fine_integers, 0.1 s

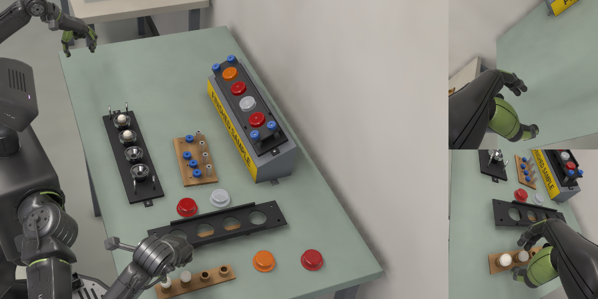R 246 -395 96, 0 -1 -100, 75 66 0, 37, tips 15 21 124, 24 73 125, 6 73 125, -10 40 66, -21 39 59. L 369 473 135, 1 1 -100, -100 4 -1, 62, tips 15 -8 124, 24 -85 125, 7 -85 125, -10 -40 66, -21 -39 60. Base. Camera -95 -1113 1261, 40 60 -70, 86 -51 5
24590,-39488,9603,12843,28626,-93,3678,1454,2102,12400,2391,7296,12516,622,7264,12503,-1024,4040,6590,-2130,3941,5931,36878,47343,13453,-21626,22617,-43,6215,1452,-812,12434,2382,-8517,12547,664,-8538,12512,-1008,-4046,6617,-2093,-3945,5966,0,0,0

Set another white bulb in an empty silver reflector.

23951,-39455,9377,12117,29020,-111,3714,1467,2077,12402,2321,7327,12513,619,7271,12499,-1028,4039,6600,-2095,3946,5936,36869,47347,13438,-21639,22629,-19,6225,1459,-822,12436,2381,-8558,12547,658,-8602,12511,-1012,-4045,6614,-2133,-3953,5894,-3,14,-1
